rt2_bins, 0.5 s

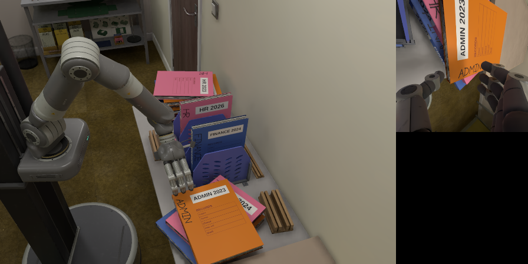R 548 -101 170, 25 -57 -78, 18 -77 62, 80, tips 0 -53 176, 30 51 178, 0 51 178, -30 51 178. Base. Camera 578 -915 1181, 3 74 -67, 100 -4 1

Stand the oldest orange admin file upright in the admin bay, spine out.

0 172 116 139 175 138 76 78 128 123 128 128 132 128 128 133 128 128 132 128 128 128 128
